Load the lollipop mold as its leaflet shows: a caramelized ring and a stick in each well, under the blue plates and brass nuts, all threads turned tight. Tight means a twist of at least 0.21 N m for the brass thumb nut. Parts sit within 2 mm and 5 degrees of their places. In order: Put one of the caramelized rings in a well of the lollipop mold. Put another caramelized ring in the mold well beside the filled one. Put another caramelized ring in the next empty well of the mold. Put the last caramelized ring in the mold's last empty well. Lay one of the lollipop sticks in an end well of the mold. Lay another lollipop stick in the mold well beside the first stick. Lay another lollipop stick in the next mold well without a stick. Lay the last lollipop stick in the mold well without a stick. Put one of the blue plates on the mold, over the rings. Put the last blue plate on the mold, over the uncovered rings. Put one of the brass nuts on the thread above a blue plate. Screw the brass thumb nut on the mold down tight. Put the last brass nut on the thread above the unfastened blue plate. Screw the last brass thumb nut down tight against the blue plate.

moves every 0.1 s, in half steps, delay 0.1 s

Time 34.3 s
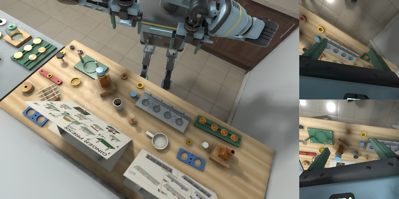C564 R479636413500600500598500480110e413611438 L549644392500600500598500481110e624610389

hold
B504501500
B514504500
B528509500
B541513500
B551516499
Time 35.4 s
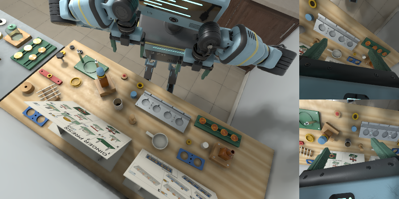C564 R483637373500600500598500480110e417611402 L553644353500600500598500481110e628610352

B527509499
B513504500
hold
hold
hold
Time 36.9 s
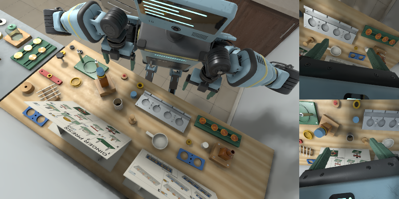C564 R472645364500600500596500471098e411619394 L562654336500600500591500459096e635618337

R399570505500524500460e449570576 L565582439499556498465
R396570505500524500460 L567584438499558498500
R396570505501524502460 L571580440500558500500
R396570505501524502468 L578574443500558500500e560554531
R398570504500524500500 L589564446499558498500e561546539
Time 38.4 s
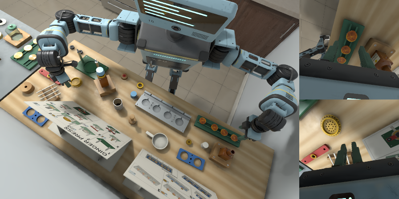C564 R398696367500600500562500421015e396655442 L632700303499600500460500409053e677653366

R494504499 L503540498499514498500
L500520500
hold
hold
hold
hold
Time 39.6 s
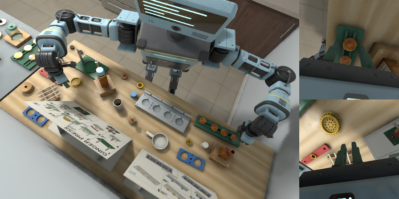C564 R397697367500600500561500421015e396655442 L633711301500600500451500413053e676656365

hold
hold
L500500500
hold
L500500500500500500497
hold
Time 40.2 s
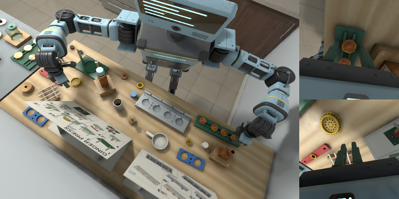C564 R397697367500600500561500421015e396655442 L633713301500600500451500413053e676657365

L500500500500500500497
hold
L500500500500500500497
hold
L500500500500500500497
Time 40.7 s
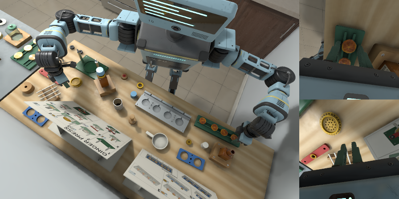C564 R397697367500600500561500421015e396655442 L633713301500600500451500413044e676657365

hold
L500500500500500500497
hold
L500500500500500500497
hold
L500498500
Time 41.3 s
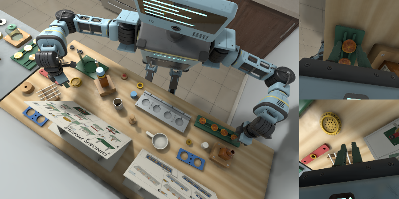C564 R397697367500600500561500421015e396655442 L633713301500600500451500413039e676657365

L500486500
L498470501
L484452505e498482494
L462440510
L427448520
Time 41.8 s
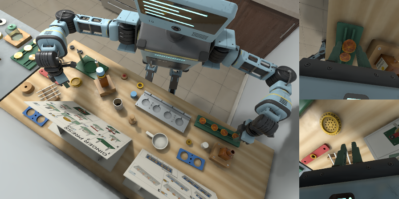C564 R397697367500600500561500421015e396655442 L630706302500600500451500413038e676655365

L400468529502502499500
L384486534
L380494534500502500500
L380500534e451492439
L380500534e438486433
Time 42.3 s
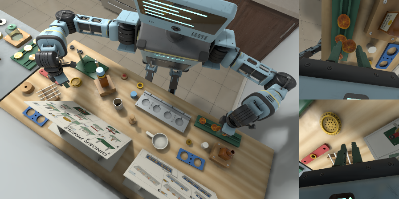C564 R397697367500600500561500421015e396656442 L602699310501600500450500413038e668653353

L378500535
L378500535501502502500
L380500534
L384504534e408492442
Re501502502 L401514530
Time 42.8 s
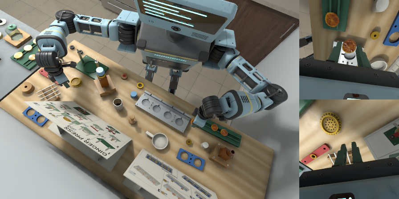C564 R397697367500600500561500421015e396655442 L570700319500600500449501414038e648651335

L424526522
L458534513500502500500
L483530504
L498522501
hold
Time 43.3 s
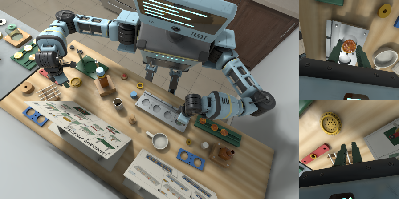C564 R397697367500600500561500421015e396656442 L556707323501600500449501414038e633653326

hold
hold
L497508499
L496518500
L497522499
L500522500
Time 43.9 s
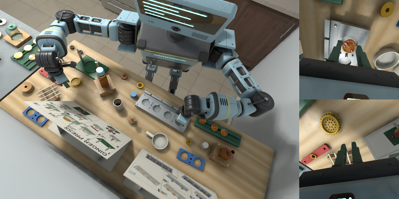C564 R397697367500600500561500421015e396656442 L556709323500600500448501414038e633654326

L500518500
L500514500
hold
hold
hold
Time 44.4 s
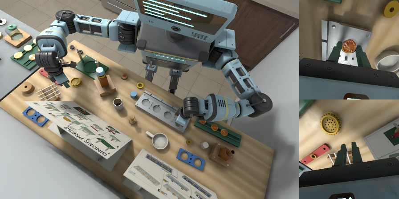C564 R397697367500600500561500421015e396656442 L556713323500600500448501414038e633657326

L500500500498500501511
hold
hold
hold
L500492500e500488500
L500478500
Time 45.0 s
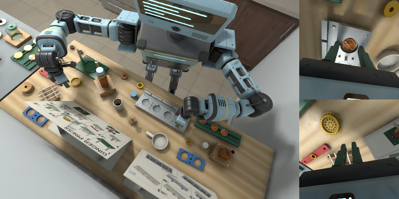C564 R397697367500600500561500421015e396656442 L556713323500600500448500414049e633657326

L509460499
L525446494500498500500
L554446487503496501504
L589460479
L611478474500498500500e595492556
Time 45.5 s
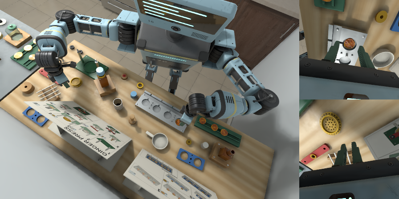C564 R397697367500600500561500421015e396656442 L561702322500600500450500414053e639651329

L620492473499496498500e596500564
L620500473e590502570
L620502473500498500500
L620500473500496500500
L620500473
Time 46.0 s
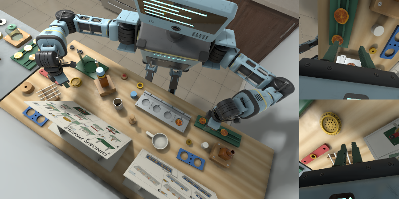C564 R397697367500600500561500421015e396655442 L592699314499600500452500412053e663651347

L610506475501496497500
L591520480
L560530486
L526534493
L508526497
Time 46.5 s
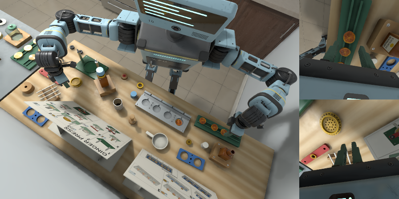C564 R397697367500600500561500421015e396655442 L618703309500600501454500411053e674654362

L500512500
hold
hold
hold
L500510500
L500518500
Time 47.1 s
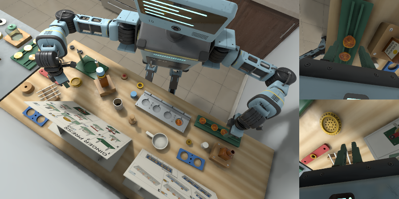C564 R397697367500600500561500421015e396655442 L619707309500600500454500411053e675655362

L500526500
L500526500
L502522499
L502516499
L500508500
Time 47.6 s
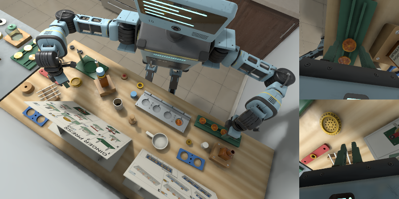C564 R397697367500600500561500421015e396655442 L619712308500600500454501411053e675656363

hold
hold
L500500500498500501497
hold
hold
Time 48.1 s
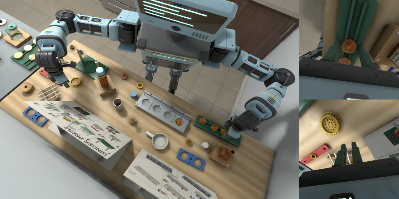C564 R397697367500600500561500421015e396655442 L619714308500600500454500411053e675657363

hold
hold
L500500500500498500497
hold
L500500500500500500497
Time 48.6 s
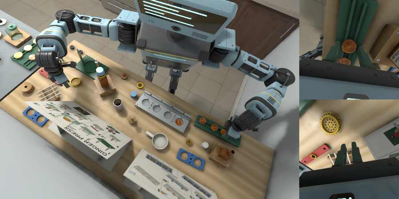C564 R397697367500600500561500421015e396655442 L619713308500600500455500411047e675657363

hold
L500500500500500500497
hold
L500500500500500500497
hold
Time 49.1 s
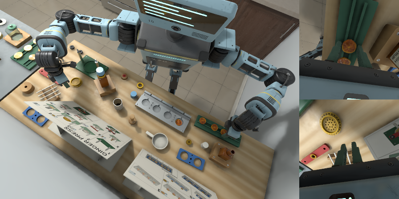C564 R397697367500600500561500421015e396655442 L619713308500600500455500411040e675657363

L500500500500500500497
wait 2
L500492500
L500478500
L489458502
L472442508500502500500e489482483
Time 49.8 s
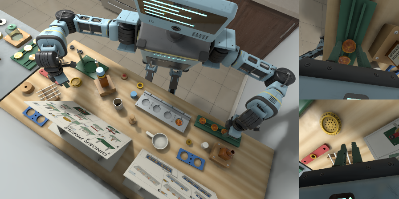C564 R397697367500600500561500421015e396655442 L619710309500600500455500411038e675656363

L440444517e478478466
L406458527500502500500e464482447
L384478534502502499500e452488433
L378490535500504500500e438492426
L377498538e428490425
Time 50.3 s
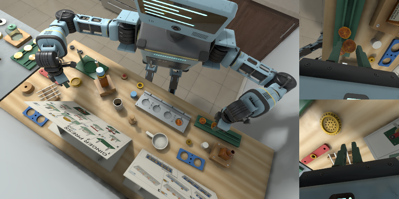C564 R397697367500600500561500421015e396655442 L597699315500600500453500412038e668652352

L376500539501502502500e415492424
L374500538501502502500e405492426
L374500538501504502500e396494431
L375498535e387492439
L376500537e381492448
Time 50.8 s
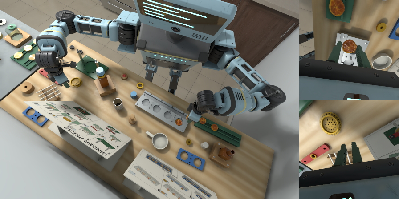C564 R397697367500600500561500421015e396656442 L564699325500600500450500413038e644650332

L387508534500502500500e389496460
L405522530500504500500e406506472
L435530520
L469534508
L493528500
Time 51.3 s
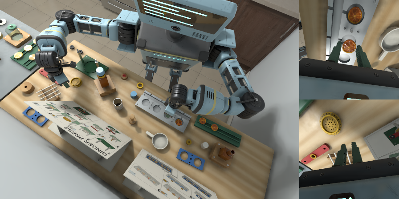C564 R397697367500600500561500421015e396655442 L540704332500600500449500414038e617650322

L500514500
hold
R498500501
hold
L501504502
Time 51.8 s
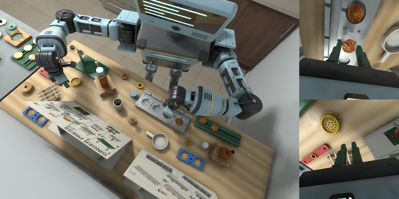C564 R397697367500600500561500421015e396655442 L539707332500600500449500414038e616652322

L500512504
L499520503
L500524500
L500522500
L500516500
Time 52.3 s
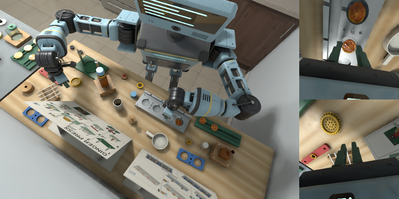C564 R397697367500600500561500421015e396655443 L539711333500600500449500414038e616654322

L500508500
L500504500
hold
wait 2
L502500499
hold
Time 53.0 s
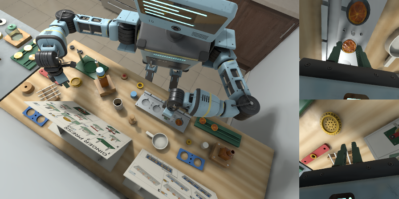C564 R397697367500600500561500421015e396655443 L539713333500600500449500414038e616656322

L503500501
hold
hold
hold
L500500500500500500511
hold
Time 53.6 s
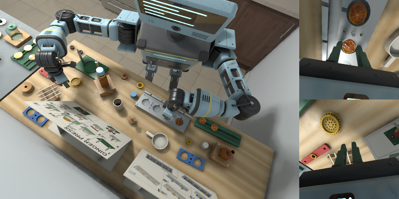C564 R397697367500600500561500421015e396655443 L540713333500600500449500414038e617656322

hold
hold
L500494500
L500482500
L505470497500500500497
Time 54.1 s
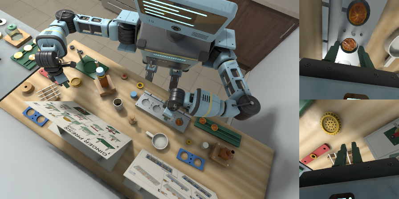C564 R397697367500600500561500421015e396655443 L540712333500600500449500414049e617655322

L512460492
L527466483501500502497
L544484472e545486511
L548498471500500500497
L536504479
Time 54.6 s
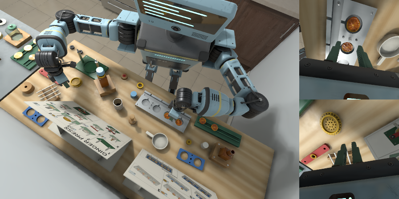C564 R397697367500600500561500421015e396655442 L547705328499600500449500414040e623651323

L519506488500500500497
hold
L502502499500500500497
hold
L500500500500500500497
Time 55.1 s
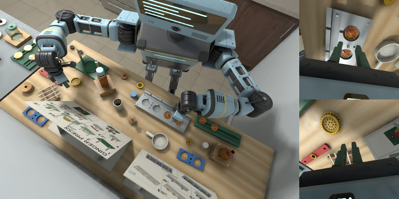C564 R397697367500600500561500421015e396656442 L551706326499600500449500414034e629652325

hold
L498500501500500500497
hold
L500500500500500500497
hold
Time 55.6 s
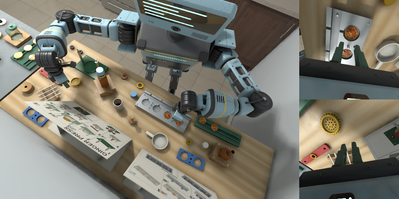C564 R397697367500600500561500421015e396656442 L550706326499600500449500414025e628652325

L500500500500500500497
L500500500
L500500500500500500497
hold
L500500500500500500497
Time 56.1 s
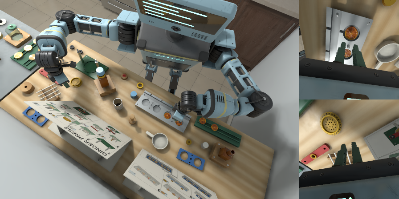C564 R397697367500600500561500421015e396656442 L550706326499600500449500414019e628652325

hold
L500500500500500500497
hold
L500500500500500500497
hold
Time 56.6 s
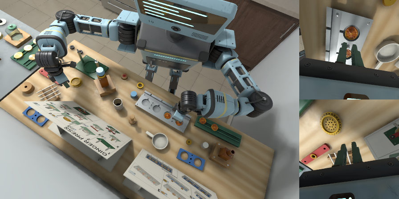C564 R397697367500600500561500421015e396656442 L550706326499600500449500414010e628652325

L500500500500500500497
hold
L500500500500500500497
L503504498
L513512491501500497507
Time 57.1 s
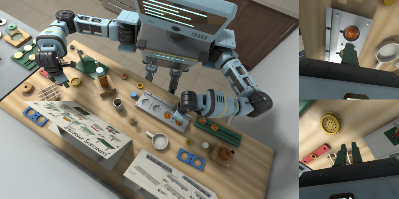C564 R397697367500600500561500421015e396656442 L550706326499600500449500414000e628652325

L522520486
L524528485
L520532487
L510530494
L503520498
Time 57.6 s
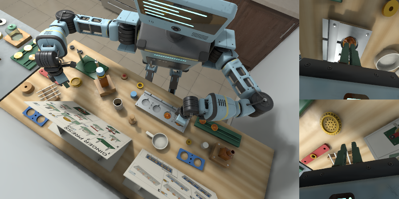C564 R397697367500600500561500421015e396656442 L555712323500600501449501414004e632655326

L500510500
hold
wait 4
L500502500
hold
L500502500
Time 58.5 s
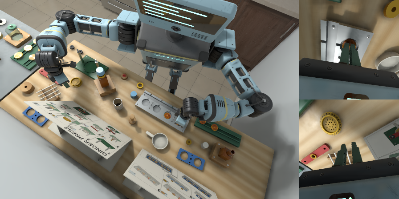C564 R397697367500600500561500421015e396656442 L555714323500600500449501414004e633657326

L500502500
hold
L500502500
hold
L500500500
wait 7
L500502500
hold
L503502501
hold
L504502500
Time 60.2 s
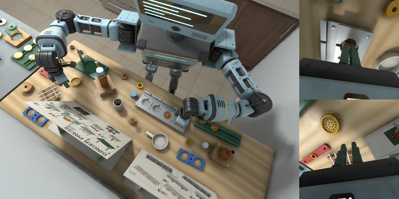C564 R397697367500600500561500421015e396656442 L556715323500600500449500414004e633657326

hold
L502500499
L500496500
L500488500
L500476500
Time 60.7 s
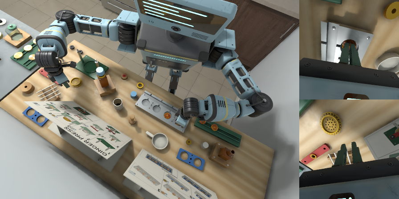C564 R397697367500600500561500421015e396656442 L556714323500600501449501414004e633657327

L498466501
L489466505
L479470511
L472482516
L471490518
